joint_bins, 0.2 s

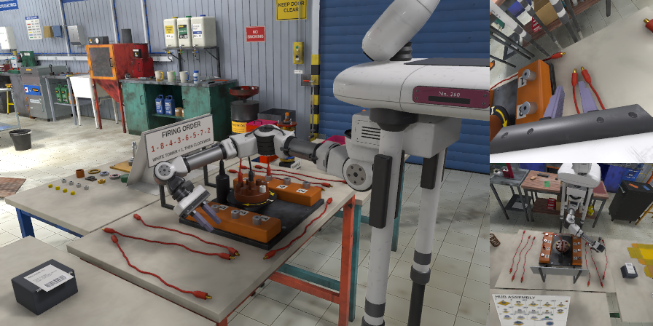R joints 5 96 -103 75 134 -111 71, 608 264 96, -67 -27 -69, -13 96 -26, 29. Torso joints 621. Base. Camera -256 992 662, 67 -68 -31, -72 -69 -4

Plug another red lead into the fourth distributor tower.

125 120 129 130 131 131 108 66 127 128 128 128
